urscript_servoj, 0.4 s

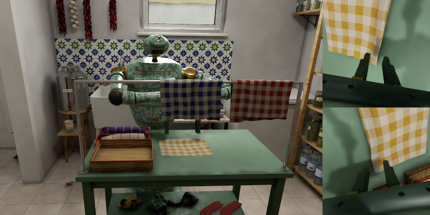R joints 86 1 -94 106 101 -115 53, 384 68 60, 26 -1 -97, 97 0 26, 30. L joints 69 67 -75 140 92 -104 15, 379 255 63, 25 1 -97, -97 0 -25, 28. Torso joints 300. Base. Camera 1602 -26 596, -95 5 -30, 4 100 2
servoj([1.5081, 0.0102, -1.6380, 1.8450, 1.7593, -2.0106, 0.9329]) # right
rq_move(185) # right
servoj([1.2029, 1.1644, -1.3116, 2.4361, 1.6017, -1.8189, 0.2554]) # left
rq_move(191) # left
set_torso([0.300])
set_base([0.000, 0.000, 0.0000])

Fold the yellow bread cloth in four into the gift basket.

servoj([1.5115, 0.0066, -1.6377, 1.8338, 1.7706, -2.0070, 0.9554]) # right
servoj([1.2083, 1.1550, -1.3093, 2.4197, 1.6177, -1.8194, 0.2163]) # left
rq_move(184) # left
